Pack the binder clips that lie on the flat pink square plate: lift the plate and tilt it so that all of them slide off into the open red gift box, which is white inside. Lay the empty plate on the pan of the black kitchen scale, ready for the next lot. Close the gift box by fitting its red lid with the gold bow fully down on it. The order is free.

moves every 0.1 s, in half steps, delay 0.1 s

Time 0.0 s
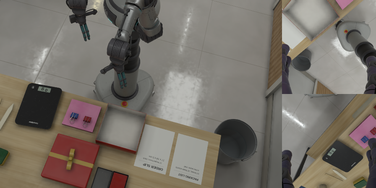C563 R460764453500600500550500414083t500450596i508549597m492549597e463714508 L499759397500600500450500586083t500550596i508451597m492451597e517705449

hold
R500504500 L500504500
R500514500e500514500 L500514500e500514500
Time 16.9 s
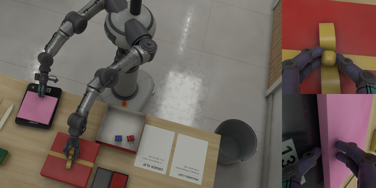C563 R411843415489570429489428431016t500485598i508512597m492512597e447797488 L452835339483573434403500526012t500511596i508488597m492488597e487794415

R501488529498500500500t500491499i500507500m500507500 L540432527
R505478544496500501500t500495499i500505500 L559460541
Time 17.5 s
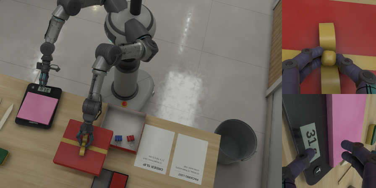C563 R412837429488566426489425435030t500478596i508519597m492519597e439778502 L469821351483572433403500525012t500511596i508488597m492488597e491765427

R521490602480498503500t500501500 L590508567
R515498597480500503500 L588508565
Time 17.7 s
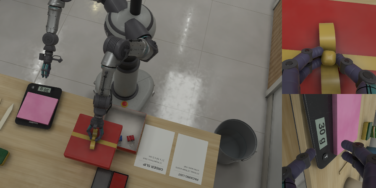C563 R414834440488560421491420441029t500479596i508519597m492520596e431777519 L479822358483572433403500525012t500511596i508488597m492488597e500756428

R513500587482500502500 L587508563500498500500
R512500567486500501500 L580510557
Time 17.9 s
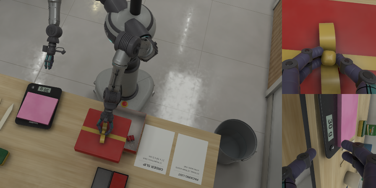C563 R416833450487554417492416447029t500480596i508519597m492520596e426783535 L489823365483572433403500525012t500511596i508488597m492488597e510750428

R508500543490500500500 L568512550
R503502522 L550512537
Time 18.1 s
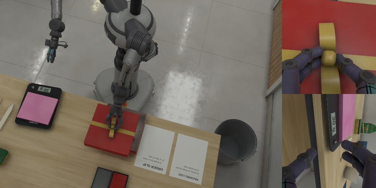C563 R418833458486549414493413452029t500480596i508519597m492520596e426788545 L498824372483572433403500524012t500511596i508488597m492488597e520747428

L533508525
L517504512
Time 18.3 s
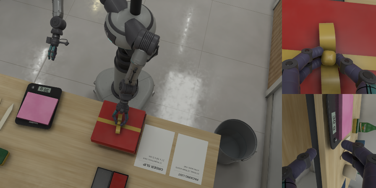C563 R418833461486547413493412454029t500480596i508519597m492520596e427790549 L504825376483572433403500524012t500511596i508488597m492488597e526746428

hold
hold
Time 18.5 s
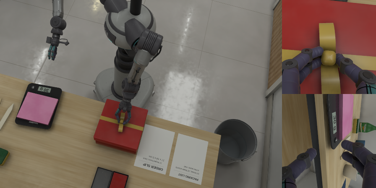C563 R418833461486547413493412454029t500480596i508519597m492520596e427790549 L506826378483572433403500524012t500511596i508488597m492488597e529746428

L513500495e504500501
L526500488e510502500
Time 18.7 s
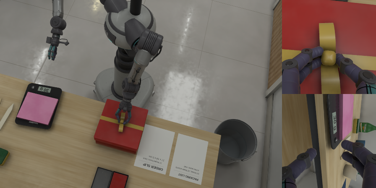C563 R418833461486547413493412454029t500480596i508519597m492520596e427790549 L506826378483572433403500524012t500511596i508488597m492488597e529746428

L543500475e512502497
L559500465e513504493
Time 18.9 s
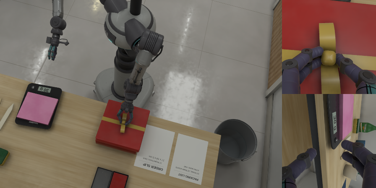C563 R418833461486547413493412454029t500480596i508519597m492520596e427790549 L509826377483572433403500524012t500511596i508488597m492488597e530746428

L571498460502500500500e516506490
L575498459e517508486
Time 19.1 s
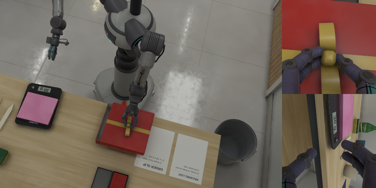C563 R418833461486547413493412454029t500480596i508519597m492520596e427790549 L515826373483572433403500524012t500511596i508488597m492488597e531746427

L573500460e518512481
L565500464500502498500e518512481
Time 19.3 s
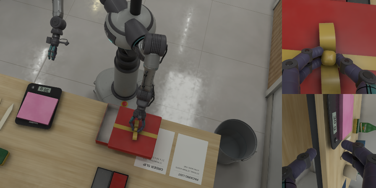C563 R418833461486547413493412454029t500480596i508519597m492520596e427790549 L523826368483573434403500524012t500511596i508488597m492488597e534747426

L549500474e515510486
L531500484e508508492
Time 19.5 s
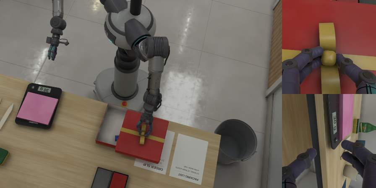C563 R418833461486547413493412454029t500480596i508519597m492520596e427790549 L531826364483573434403500525012t500511596i508488597m492488597e536749424

L515500494502500500500e503504495
L504500499
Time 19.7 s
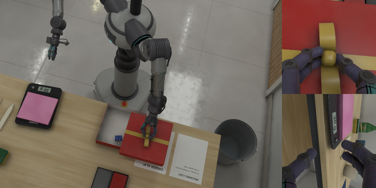C563 R418833461486547413493412454029t500480596i508519597m492520596e427790549 L535826362483573434403501525012t500511596i508488597m492488597e537750423

hold
hold
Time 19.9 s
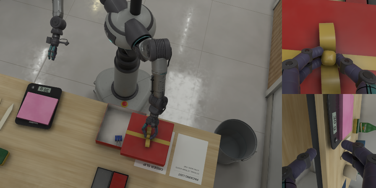C563 R418833461486547413493412454029t500480596i508519597m492520596e427790549 L535826362483574434403500525012t500511596i508488597m492488597e537750422

L510498498e500502498
L523498494e503504497
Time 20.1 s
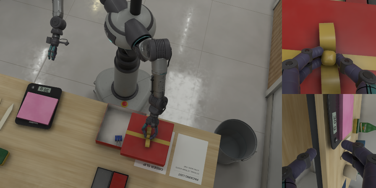C563 R418833461486547413493412454029t500480596i508519597m492520596e427790549 L535826362483574434403500525012t500511596i508488597m492488597e537750422

L543500492500498500500e511508493
L561500487e516510488
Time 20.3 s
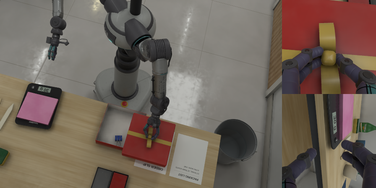C563 R418833461486547413493412454029t500480596i508519597m492520596e427790549 L538826361484574434403501525012t500511596i508488597m492488597e537750422

L570500483500498500500e516514482
L574500482500496500500e507520478
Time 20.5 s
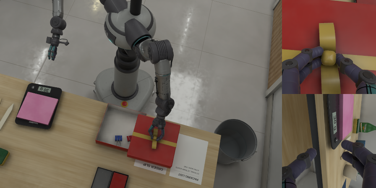C563 R418833461486547413493412454029t500480596i508519597m492520596e427790549 L544826360484573434403500524012t500511596i508488597m492488597e539751421

L576500484500496500500e499526471
L577500486500496500500e498530466
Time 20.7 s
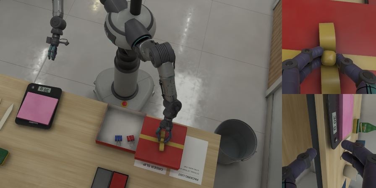C563 R418833461486547413493412454029t500480596i508519597m492520596e427790549 L552826357485574434403500523012t500511596i508488597m492488597e540753418

R500498500 L572498485e499534463
L566498484500498500500e502536467
